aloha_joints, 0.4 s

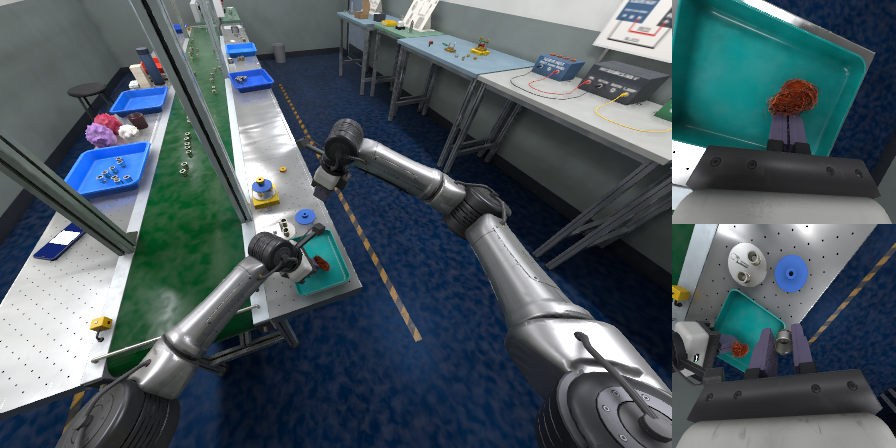R joints 69 48 -53 93 -107 92 10, 610 -307 173, 30 16 -94, 45 -89 0, 21. L joints 67 -1 -78 74 -101 68 -29, 506 -186 29, -7 -49 -87, -99 14 0, 0. Torso joints 206. Base. Head -38 50. Camera 221 -47 591, 50 -40 -77, -62 -79 0
[1.177, -0.015, -1.366, 1.292, -1.767, 1.192, -0.503, 0.00, 1.198, 0.842, -0.919, 1.627, -1.874, 1.600, 0.178, 0.22, 0.206, 0.000, 0.000, 0.000, -0.665, 0.874]

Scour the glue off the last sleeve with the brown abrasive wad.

[1.203, -0.031, -1.393, 1.279, -1.781, 1.237, -0.478, 0.01, 1.199, 0.842, -0.919, 1.626, -1.874, 1.600, 0.178, 0.00, 0.206, 0.000, 0.000, 0.000, -0.664, 0.874]
